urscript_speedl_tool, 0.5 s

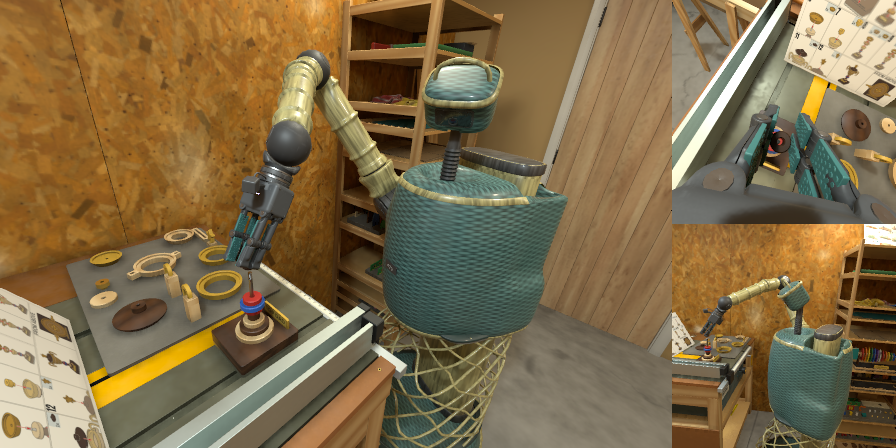R -162 298 496, -33 84 -44, -81 0 59, 24. Base. Camera 1401, 2 41 91, 100 -4 0

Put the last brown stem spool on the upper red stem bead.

speedl(in_tool([-0.024, 0.001, 0.038, -0.01, -0.01, 0.00]), a=5)
rq_move(255)
set_base([0.000, 0.000, 0.000])
